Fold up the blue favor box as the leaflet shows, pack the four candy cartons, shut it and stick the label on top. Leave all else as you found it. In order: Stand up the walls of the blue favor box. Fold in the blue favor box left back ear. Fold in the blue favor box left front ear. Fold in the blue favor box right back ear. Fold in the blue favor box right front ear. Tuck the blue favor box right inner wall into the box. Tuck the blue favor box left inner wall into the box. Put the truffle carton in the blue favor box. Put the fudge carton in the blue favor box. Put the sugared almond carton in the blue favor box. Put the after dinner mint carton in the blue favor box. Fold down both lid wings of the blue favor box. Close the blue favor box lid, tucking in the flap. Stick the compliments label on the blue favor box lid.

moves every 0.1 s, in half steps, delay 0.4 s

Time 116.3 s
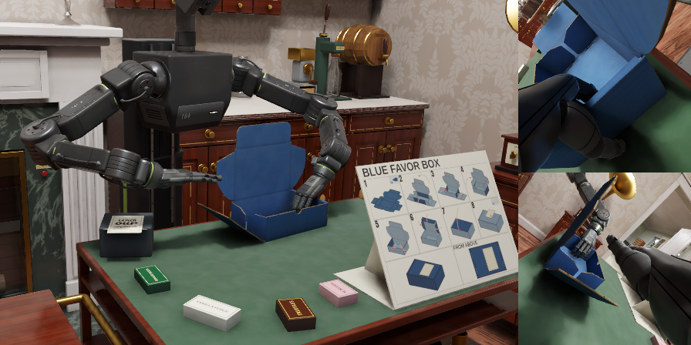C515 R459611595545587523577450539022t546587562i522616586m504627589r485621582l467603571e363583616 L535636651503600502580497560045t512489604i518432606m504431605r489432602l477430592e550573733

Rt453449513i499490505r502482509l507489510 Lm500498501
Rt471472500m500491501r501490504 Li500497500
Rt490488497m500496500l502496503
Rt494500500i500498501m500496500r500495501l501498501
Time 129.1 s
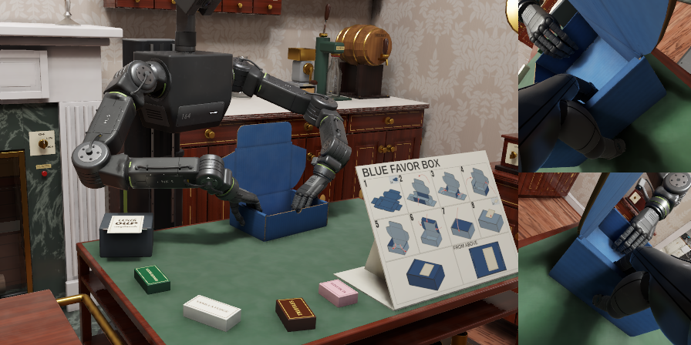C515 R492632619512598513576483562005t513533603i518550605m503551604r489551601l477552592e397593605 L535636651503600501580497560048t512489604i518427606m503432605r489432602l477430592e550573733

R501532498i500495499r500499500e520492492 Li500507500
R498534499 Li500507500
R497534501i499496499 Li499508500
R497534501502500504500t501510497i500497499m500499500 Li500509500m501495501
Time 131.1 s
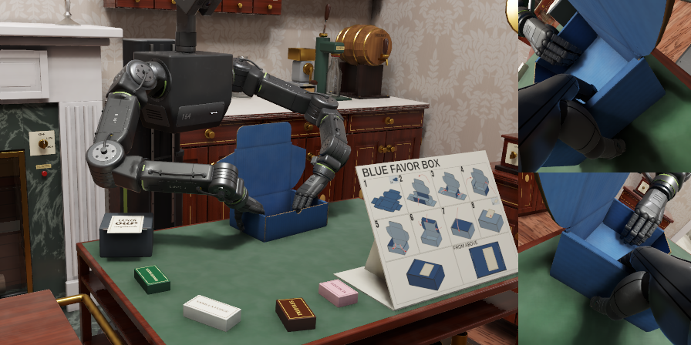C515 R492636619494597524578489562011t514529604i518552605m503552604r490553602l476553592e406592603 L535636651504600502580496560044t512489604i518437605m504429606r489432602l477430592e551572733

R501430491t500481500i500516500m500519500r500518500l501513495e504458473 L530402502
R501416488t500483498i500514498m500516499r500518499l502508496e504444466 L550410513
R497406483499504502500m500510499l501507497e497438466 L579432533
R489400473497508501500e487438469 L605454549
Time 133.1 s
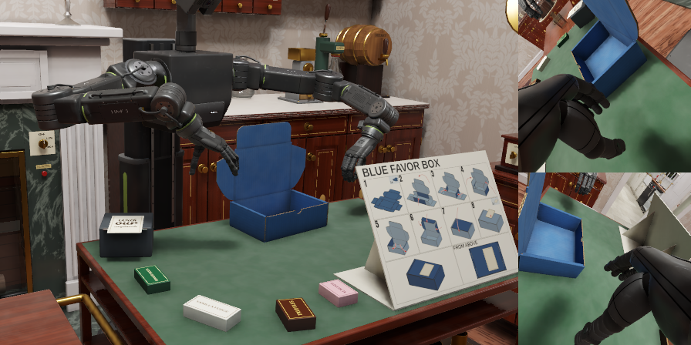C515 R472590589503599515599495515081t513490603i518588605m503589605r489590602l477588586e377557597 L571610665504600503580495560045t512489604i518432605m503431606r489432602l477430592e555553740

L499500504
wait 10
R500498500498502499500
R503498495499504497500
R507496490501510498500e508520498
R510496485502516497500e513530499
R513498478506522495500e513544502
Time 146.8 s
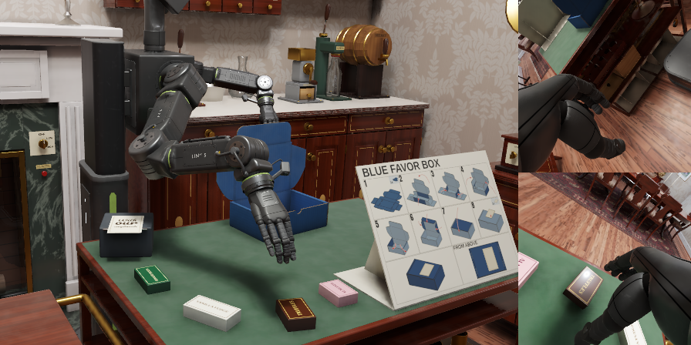C515 R511612518515599502535496406081t513490603i518588605m503589605r489590602l477588586e437581587 L507610804499600505474495597045t512489604i518432605m503431606r489432602l477430592e432553818

hold
hold
hold
hold
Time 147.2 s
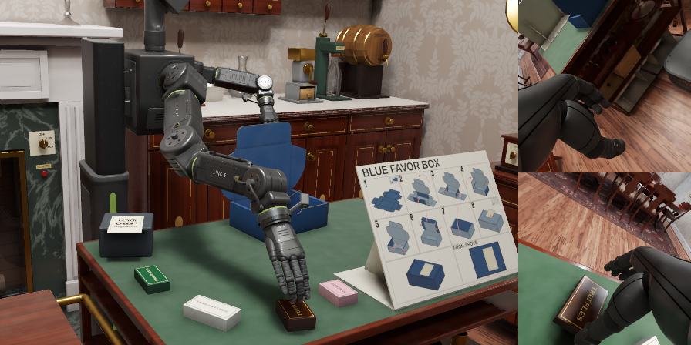C515 R518623505515599500527496404081t513490603i518588605m503589605r489590602l477588586e455578585 L507610804499600505474495597045t512489604i518432605m503431606r489432602l477430592e432553818

hold
hold
hold
hold
hold
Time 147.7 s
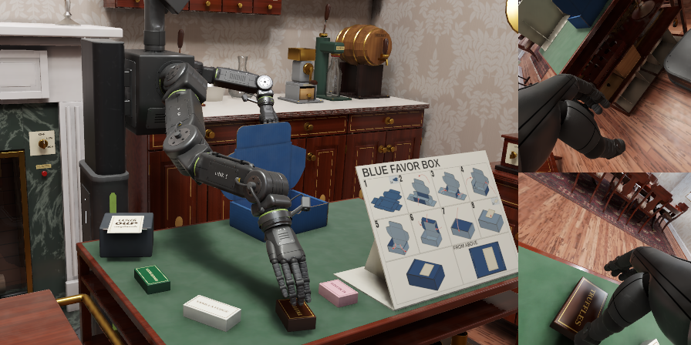C515 R518623504515599499526495404081t513490603i518588605m503589605r489590602l477588586e457577585 L507610804499600505474495597045t512489604i518432605m503431606r489432602l477430592e432553818

hold
R498522499500502500500
R498544499
R499556497
R498554499
R498544499
R497536501
R497524501
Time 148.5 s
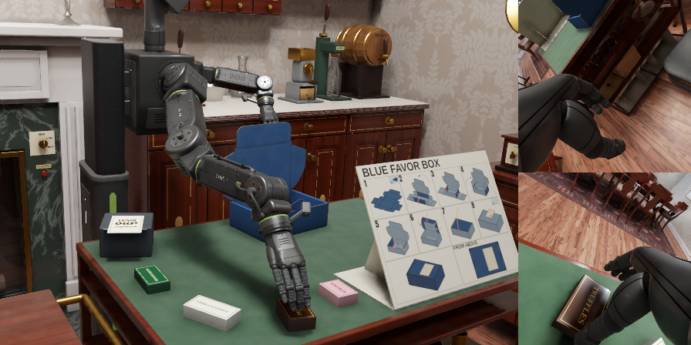C515 R518627504515599498525495403081t513490603i518588605m503589605r489590602l477588586e458578586 L506610804499600505474495597045t512489604i518432605m503431606r489432602l477430592e432553818

hold
hold
hold
hold
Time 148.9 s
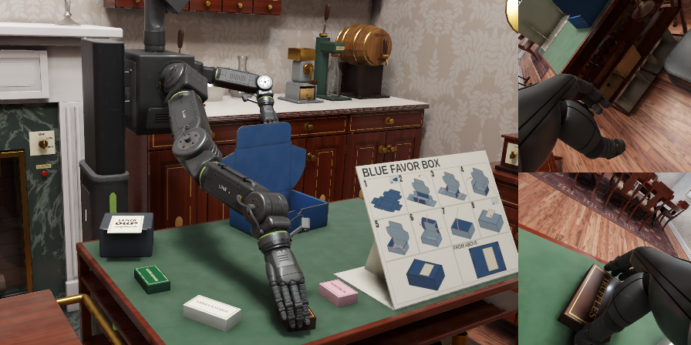C515 R518635504515599498525495403081t513490603i518588605m503589605r489590602l477588586e462579587 L507610804499600505474495597045t512489604i518432605m503431606r489432602l477430592e432553818

Ri500501499
hold
Ri500502499
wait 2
Ri499503499
Rt500509502i499500500m500496500r500497500l500498501
Rt500510501m500494500r500491500l500494503
Rt500505501i501500500r500494500l500493504
Rm500494500r500495500
Rt500511502i500496502m500498501r500499500l500499501
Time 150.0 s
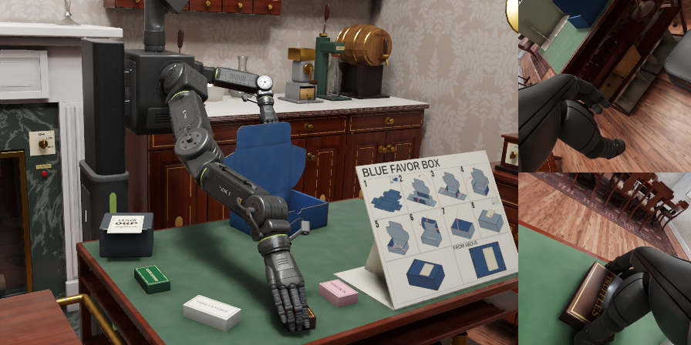C515 R518636504515599498525495403081t513489603i518588604m503589605r489590602l477588586e463579588 L506610804499600505474495597045t512489604i518432605m503431606r489432602l477430592e432553818

Rt500525502i500489503m500495501r500498500
Rt501537499i499483504m501492501r500496501
Rt501538498i499483504m501491500r500495501
Rt501537498
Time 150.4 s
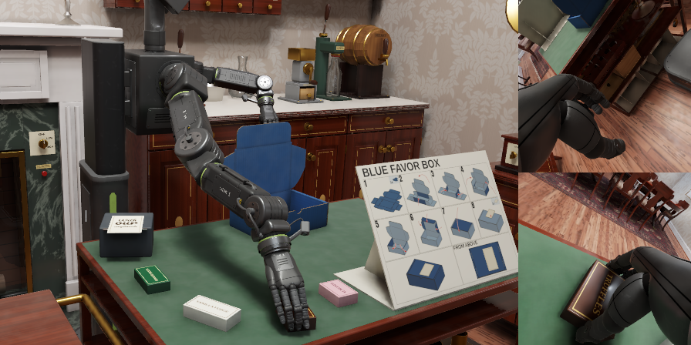C515 R518636504515599498525495403081t513494604i518589604m503584605r489584602l477581589e463579588 L507610804499600505474495597045t512489604i518432605m503431606r489432602l477430592e432553818

Rt501536498m500490500
hold
Rr501495501
R499494502
R497474501
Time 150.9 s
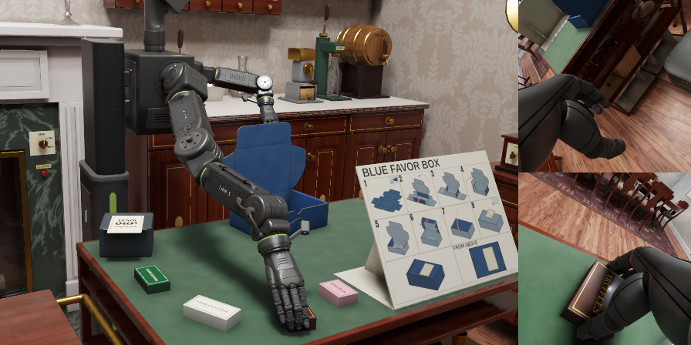C515 R518636504515599498525494403077t513497604i518588605m503584605r489584602l477581589e463580588 L506610804499600505474495597045t512489604i518432605m503431606r489432602l477430592e432553818

R498448503
R496424512501496498500
R494412530500488500500e431494487
R487424564500472500500e403510496
R481440601500454500500t499535498i500483504e382524506
R476460629501442498500e376538521
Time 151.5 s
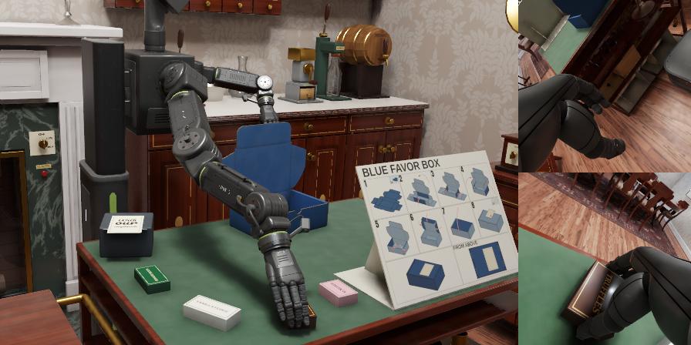C515 R518633504515599498525495403077t513497604i518588605m503584605r489585602l477581589e461579587 L507610804499600505475495597045t512489604i518432605m503431606r489432602l477430592e432553818

R473472644501434498500e388550535
R472478649503430499500e404548540
R476480651503428499500e414536540
R476480651503426499500
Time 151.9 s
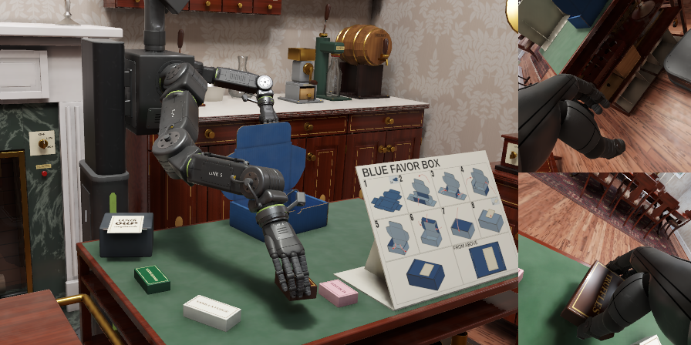C515 R517621511515599500536494407077t513497604i518588605m503584605r489585602l477581589e448580586 L506610804499600505474495597045t512489604i518432605m503431606r489432602l477430592e432553818

R477480652503426499500
R478480650503424499500
R479480649503424499500t502535498
R483482647503424499500
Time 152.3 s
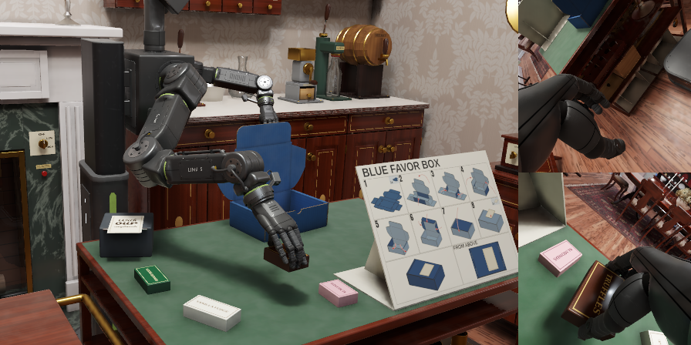C515 R514618534514599505566494425077t512497604i518588605m503584605r490585602l477581589e431588592 L506610804499600505474495597045t512489604i518432605m503431606r489432602l477430592e432553818

R485486645503424499500
R486490643503424499500
R488492640503424499500e482490502
R489496638503424499500e486484495
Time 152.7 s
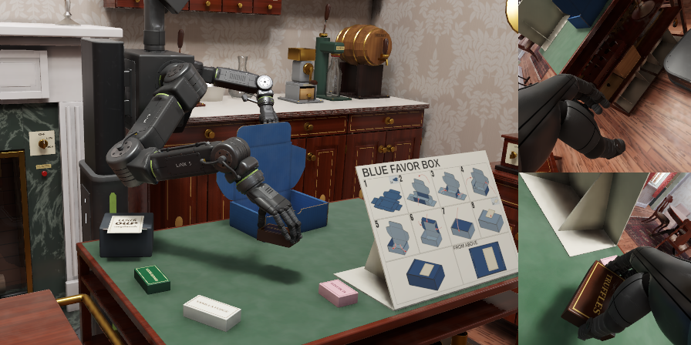C515 R510615557511599509590494456077t512497604i518588605m503584605r490585602l477581589e420589596 L506610804499600505474495597045t512489604i518432605m503431606r489432602l477430592e432553818

R490498637503424499500
R492498638503424499500
R492498638502426501500
R496498643503432499500
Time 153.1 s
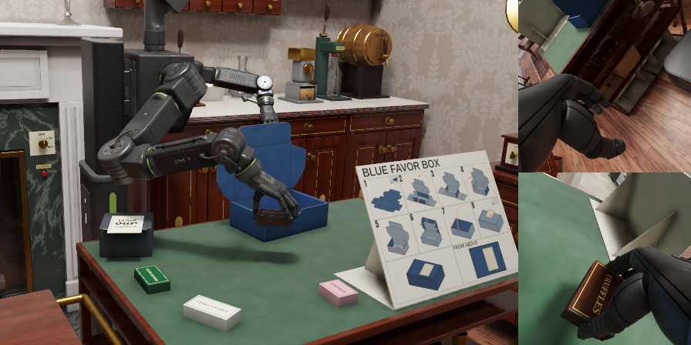C515 R508613580506599512600495495077t513497604i518588605m503584605r490585602l477581589e415588599 L506610804499600505474495597045t512489604i518432605m503431606r489432602l477430592e432553818

R496502646503442499500
R496516639503456499500
R497536620503468499500
R498564584
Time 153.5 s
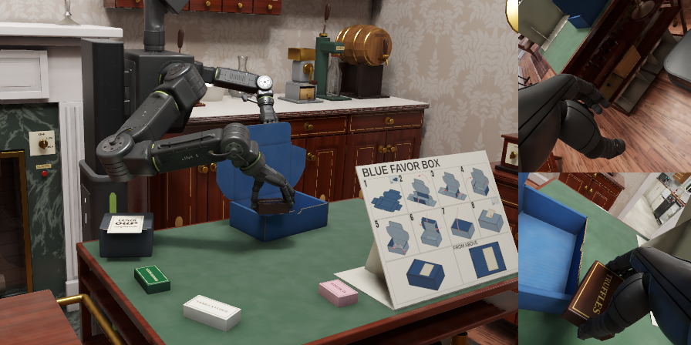C515 R507613601500599514594495535077t513497604i518588605m503584605r490585602l477581589e415587597 L506610804499600505474495597045t512489604i518432605m503431606r489432602l477430592e432553818

R501582547503490499500
R500590522e498538530
R500584507e497536529
R499570504
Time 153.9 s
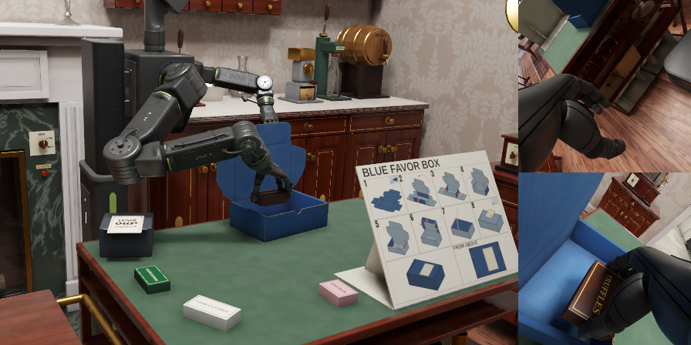C515 R507615622496599513581495558077t513497604i518588605m503584605r490585602l477581589e419588596 L506610804499600505474495597045t512489604i518432605m503431606r489432602l477430592e432553818

R499552502
R500532500
hold
R498504499
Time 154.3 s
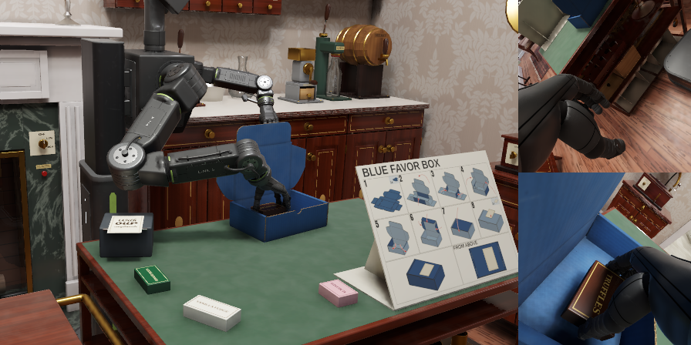C515 R507628628495599514578495562077t513497604i518588605m503584605r490585602l477581589e419593600 L506610804499600505474495597045t512489604i518432605m503431606r489432602l477430592e432553818

hold
hold
Rt501525501i499489503m501493500r500496501
Rt500507501i500497501m500498500r500499500
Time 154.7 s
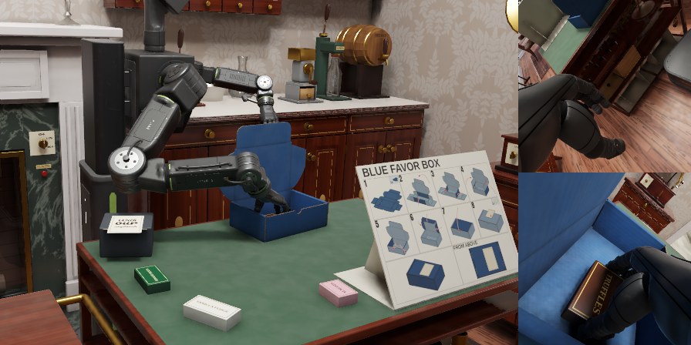C515 R507635629496599514578494562077t513497604i518588605m503584605r490585602l477581589e419596602 L506610805499600505474495597045t512489604i518432605m503431606r489432602l477430592e432553818

Rt500499500i500501500m500501500r500501500
Rt500499500m500501500r500502500l500501499
Rt500499500i500501500m500502500r500502500l500502499
Rt500499500m500503500r500503500l500503498
Rt500498500m500503500r500503500l499505498
hold
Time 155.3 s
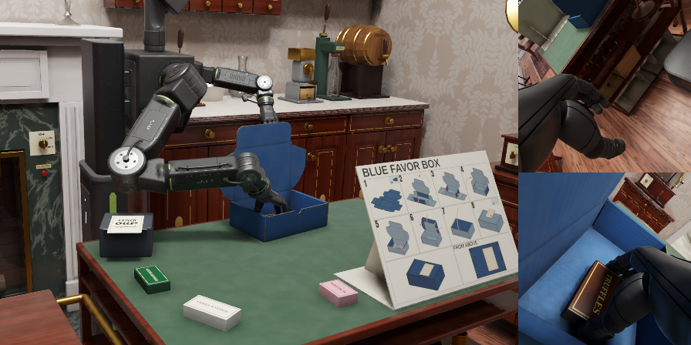C515 R507635629496599514578494562079t513495604i518589604m503585605r489585602l477581589e419596602 L506610805499600505474495597045t512489604i518432605m503431606r489432602l477430592e432553818

hold
hold
hold
hold
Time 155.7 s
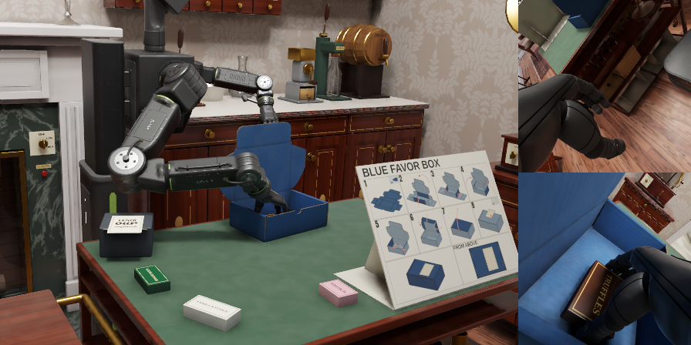C515 R507635629496599514578494562081t513492604i518589604m503588605r489589602l477583589e419596602 L506610805499600505474495597045t512489604i518432605m503431606r489432602l477430592e432553818

hold
hold
Rt500501500
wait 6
Rt500498499l500502499
R498494499m500501500l500503498
R498470499t500498500l500503498
R497440498t500498500
R497410498
R494396491500502500500
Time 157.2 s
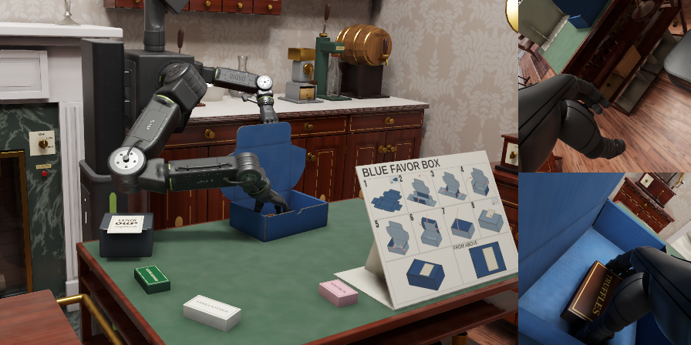C515 R507635629496599514578495562081t512492603i518589604m503589605r489590602l476585587e419596602 L506610805499600505474495597045t512489604i518432605m503431606r489432602l477430592e432553818

R489400463500508500500
R481418429500518500500
R475446395502534501500
R472470376502548501500
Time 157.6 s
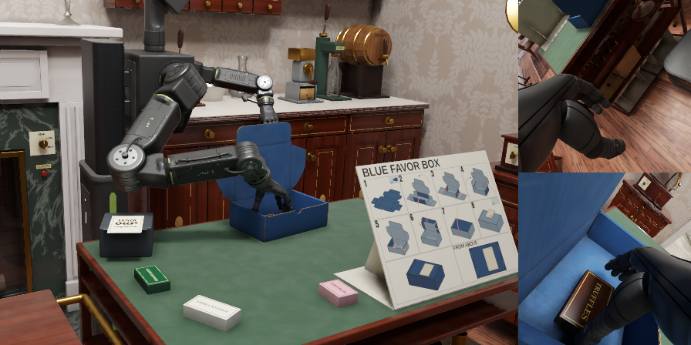C515 R507626628496599514578495562081t512489603i518589604m503590605r489590602l477585587e419593600 L506610805499600505474495597045t512489604i518432605m503431606r489432602l477430592e432553818

R470488375500562500500
R473496381500570500500
R473498391500574500500
R474498397500574500500
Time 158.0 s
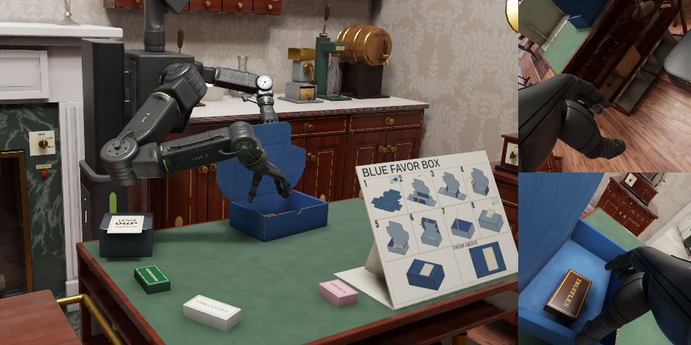C515 R505613618497599515585494553081t512489603i518589604m503590605r489590602l477585587e417589598 L506610804499600505474495597045t512489604i518432605m503431606r489432602l477430592e432553818

R475500400499574502500
R474500401497574501500
R474502401497576501500
R474502401498576499500
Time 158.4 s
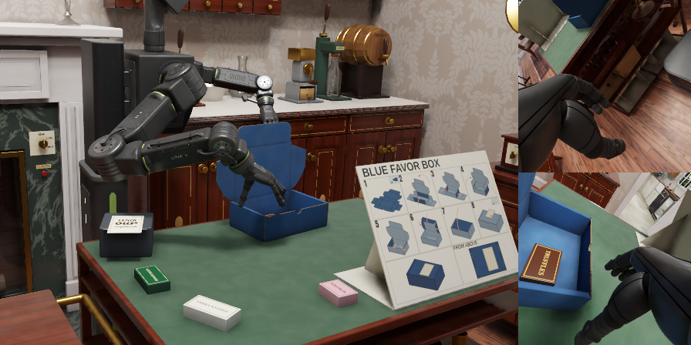C515 R501612600503599516598494519081t512489603i518589604m503590605r489590602l477585587e409588603 L506610805499600505474495597045t512489604i518432605m503431606r489432602l477430592e432553818

R475504400498576499500
R475506400498576499500
R474508397500576500500
R474512397500576500500
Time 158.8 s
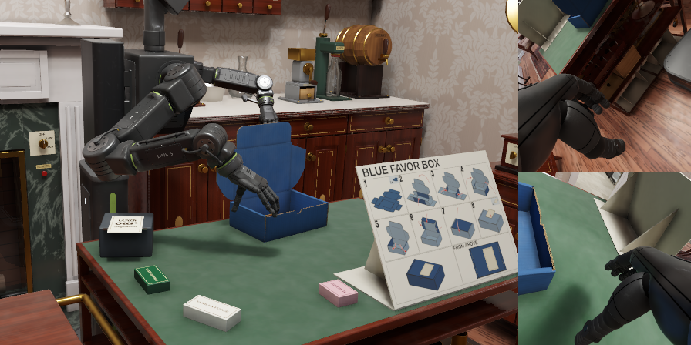C515 R497613584508599513598495480081t512489603i518589604m503590605r489590602l477585587e404589607 L506610805499600505474495597045t512489604i518432605m503431606r489432602l477430592e432553818

R474514397500576500500
R473516396497576501500
R474516394497576501500
R472518393497576501500
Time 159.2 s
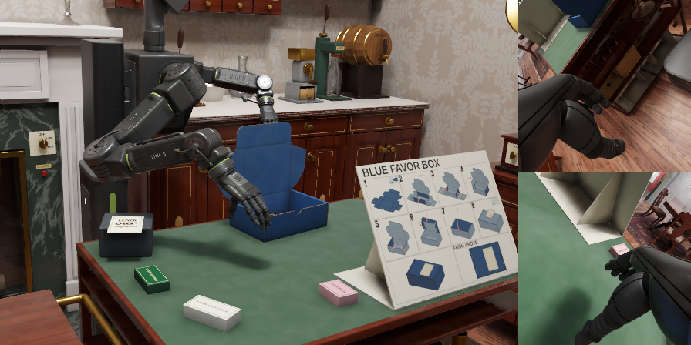C515 R494613569512599509582495443081t512489603i518589604m503590605r489590602l477585587e404591609 L506610805499600505474495597045t512489604i518432605m503431606r489432602l477430592e432554818

R473518391497576501500
R472518390497576501500
R473516389497576501500
R473516389499576502500
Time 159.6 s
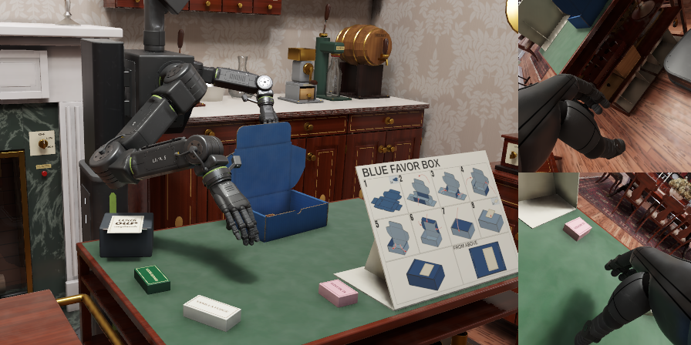C515 R490616552515599504553496415081t512489603i518589604m503590605r489590602l477585587e408594608 L506610805499600505474495597045t512489604i518432605m503431606r489432602l477430592e432554818

R472516386499576502500
R472516386499576502500
R472516383497576501500
R472516386497574501500
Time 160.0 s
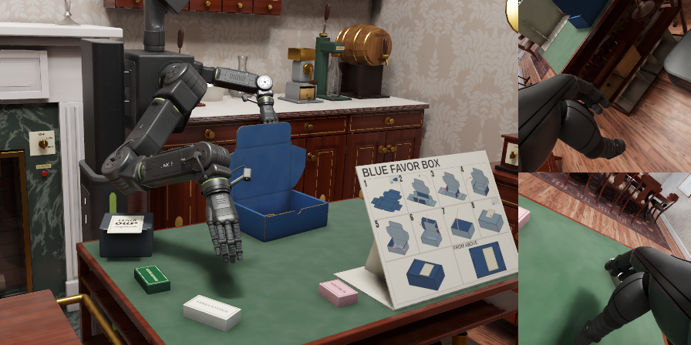C515 R486619535515599498515495401081t512489603i518589604m503590605r489590602l477585587e417597605 L506610804499600505474495597045t512489604i518432605m503431606r489432602l477430592e432554818

R473514396497568501500
R476512412499556502500
R483508444499538502500
R489502470
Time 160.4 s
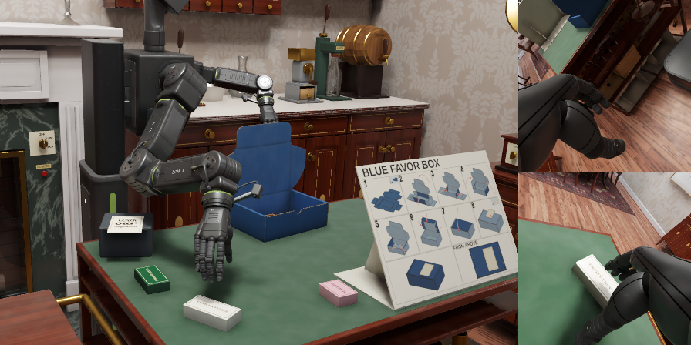C515 R482621517513599493475496403081t512489603i518589604m503590605r489590602l477585587e429596598 L506610804499600505474495597045t512489604i518432605m503431606r489432602l477430592e432554818

hold
hold
hold
hold
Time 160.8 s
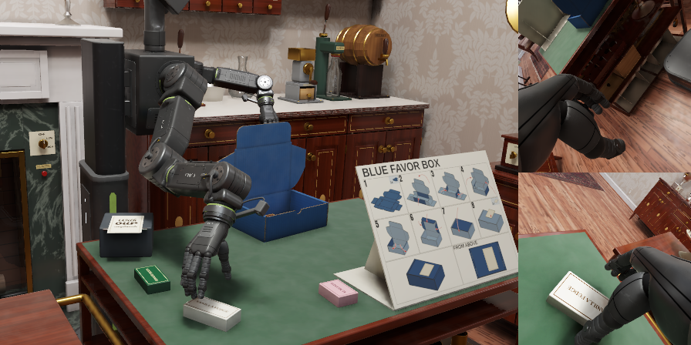C515 R479623504510599490449496414081t512489603i518589604m503590605r489590602l477585587e442590591 L507610804499600505474495597045t512489604i518432605m503431606r489432602l477430592e432553818

R498516499t500503501i500494501m500497500r500497500l500496502
R498532499t500509501i500488501m500491500r500491500l500492504
R498550499t500512501i500485501m500488500r500488500l500489504
R498558499t500512500i500488500m500488500r500489500l500488502
R498554499t500511500i500488500m500488500r500489500l500492501
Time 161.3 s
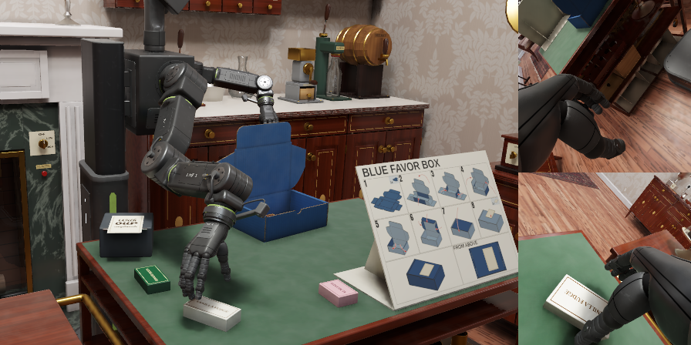C515 R478623503509599489447495415081t512489603i518589604m503590605r489590602l477585587e444589591 L506610804499600505474495597045t512489604i518432605m503431606r489432602l477430592e432553818

R498546499t500512500i500495500m500488500r500488500l500495500
R497530501t500506500i500495500m500495500r500494500l500498500
Rt501500500i500501500m500495500r500495500
Rt501511499i500494499m500498499r500499500
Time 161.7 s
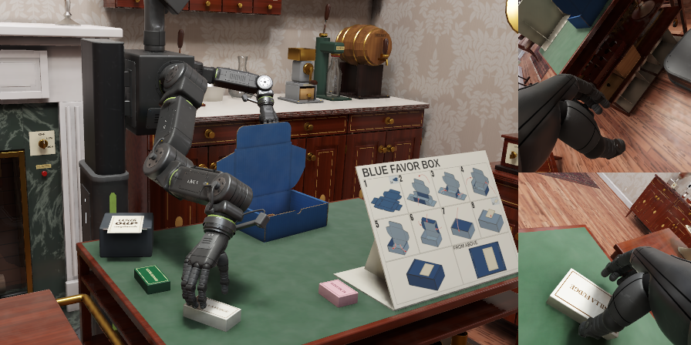C515 R479630503509599489447495415062t512501604i518574605m503578605r490578602l477573592e445590592 L506610804499600505474495597045t512489604i518432605m503431606r489432602l477430592e432553818

Rt501523497i499488499m500495499r500498500
Rt502533492i499483497m500493498r500496499l500498500
R499496502
R497476501i500482497m501491498
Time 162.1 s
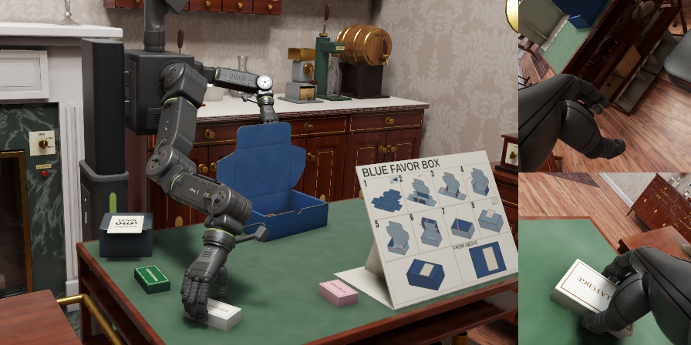C515 R479635503509599489447495415048t513508604i518568605m503569605r490569602l477568592e446591592 L506610804499600505474495597045t512489604i518432605m503431606r489432602l477430592e432553818

R499450502t501529493i500483497l500497500
R502424511498494499500t500526495i500485498m501492499e472488495
R503412527498484499500t499522496i500487498m500494499r500497500
R511422558500464500500t498518497i500489499m500495500r500498500e429506511
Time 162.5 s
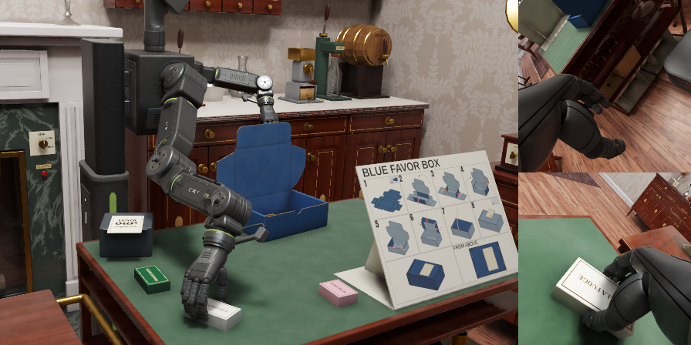C515 R479636503509599489447495415045t513510604i517567605m503568605r489568602l477568592e446592592 L506610804499600505474495597045t512489604i518432605m503431606r489432602l477430592e432553818

R517442587500446500500t498515498i500491499m500496500e409518527
R524464609500432500500t498513498i500492499e401526538
R526476620500426500500t498513498m500497499
R527482623500424500500t498517498i500491499m500496499
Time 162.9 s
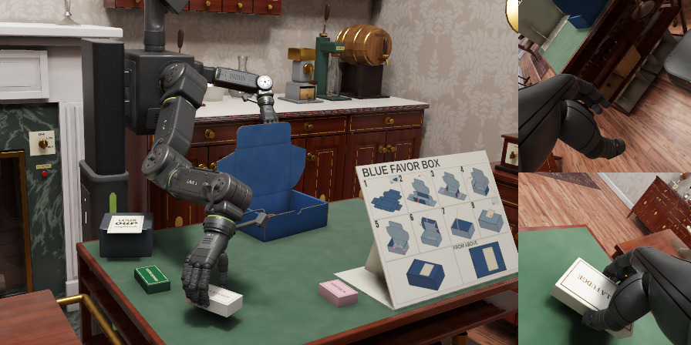C515 R479627504510599489450495414045t514510605i518567605m503567605r489567602l477567592e443590592 L507610804499600505474495597045t512489604i518432605m503431606r489432602l477430592e432553818

R528484624502422501500t499520497i500490499
R529486623503422499500t499523496i500489498m501495499
R529486623503422499500
R529486620503422499500r501498500
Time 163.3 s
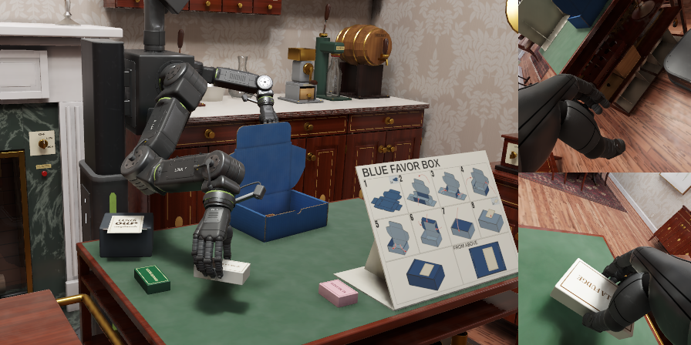C515 R483619518513599491478494403046t513509604i518567605m503567605r489567602l477567592e428594597 L506610804499600505474495597045t512489604i518432605m503431606r489432602l477430592e432553818

R530484618503422499500m500495499e444486524
R533484618501422498500e450480516
R533484618501422498500
R533486618503424499500
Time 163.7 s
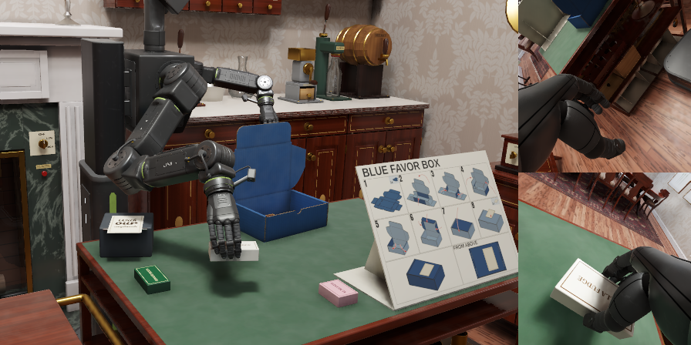C515 R488617538514599497519494402045t512509604i518566605m503567605r489567602l477567591e417596604 L506610804499600505474495597045t512489604i518432605m503431606r489432602l477430592e432553818

R534486616503424499500
R534488616503422499500t500522497i499490499
R535490614503422499500
R535492614503422499500
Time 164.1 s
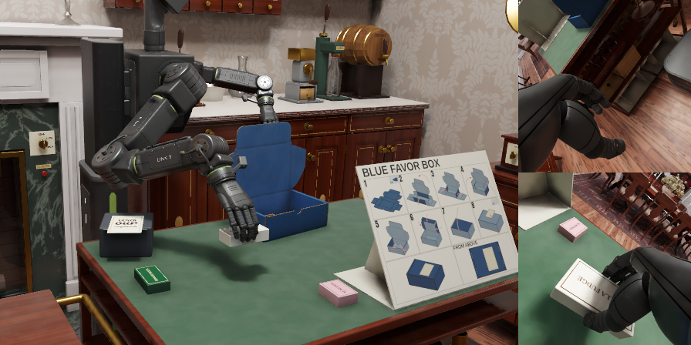C515 R493615556514599503557494418045t512509604i518566605m503567605r490567602l477567591e409594607 L506610804499600505474495597045t512489604i518432605m503431606r489432602l477430592e432553818

R537494616503422499500
R538496614501422498500
R539496615502422497500t500520497r500498500l501498500
R541498613502424497500
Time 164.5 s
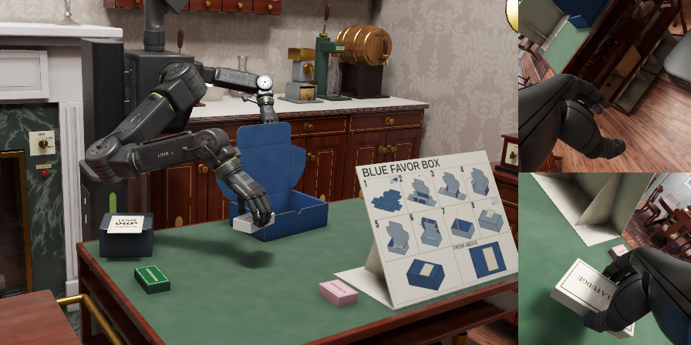C515 R498613574511599508585495448045t512509605i518566605m503567605r490567602l477567591e406591607 L506610804499600505474495597045t512489604i518432605m503431606r489432602l477430592e432553818

R541498616503424499500
R543498617503424499500
R547498622503424499500
R549498629503428499500
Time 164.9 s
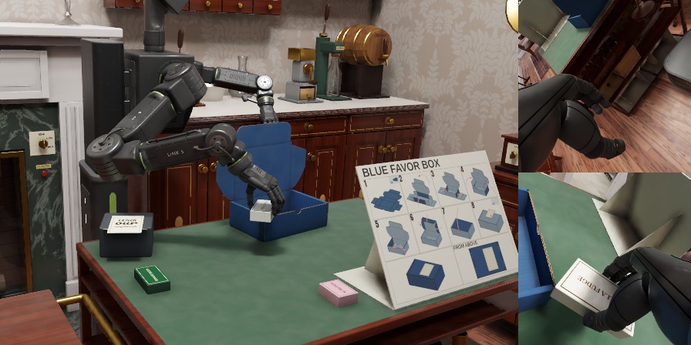C515 R505613592506599512599495487045t512509605i517567605m503567605r490567602l477567591e408588603 L506610805499600505474495597045t512489604i518432605m503431606r489432602l477430592e432553818

R552498639500434500500
R554498642500446500500
R554506640501458498500
R543534613501472498500
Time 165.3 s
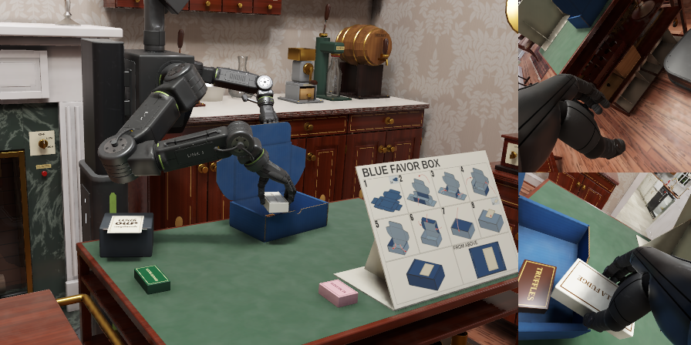C515 R511613610501599514596495527045t513509605i517567605m503567605r490567602l477567591e417587597 L506610804499600505474495597045t512489604i518432605m503431606r489432602l477430592e432553818

R531568582501482498500
R517594546
R508604523
R503592509
